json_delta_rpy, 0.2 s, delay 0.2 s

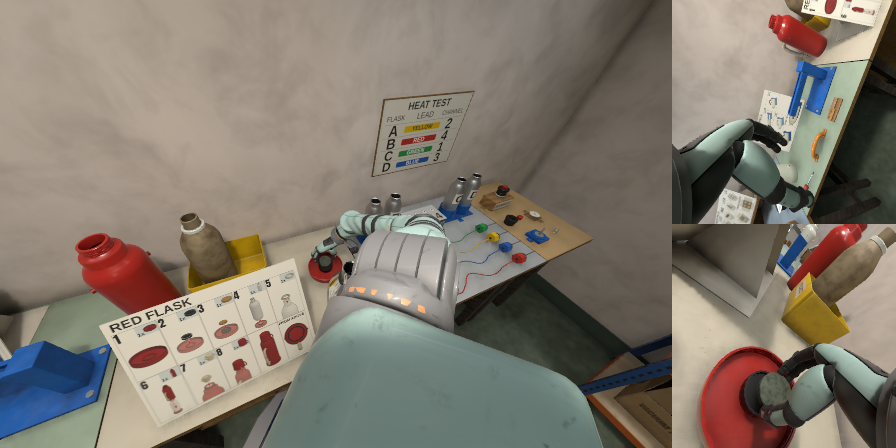R 265 -567 51, 0 0 -100, 88 48 0, 41, tips 12 11 104, 18 64 105, 3 64 105. L 550 501 403, 35 26 -90, -60 80 0, 64, tips 13 -1 104, 18 -78 105, 3 -78 105. Base. Head -68 42. Camera 39 -78 751, 26 -68 -68, -92 -38 3

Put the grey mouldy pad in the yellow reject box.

{"right": {"position": {"x": 5.7, "y": 2.8, "z": 3.4}, "rotation": {"roll": -0.1, "pitch": 0.3, "yaw": -0.8}, "grip": 0.33}}
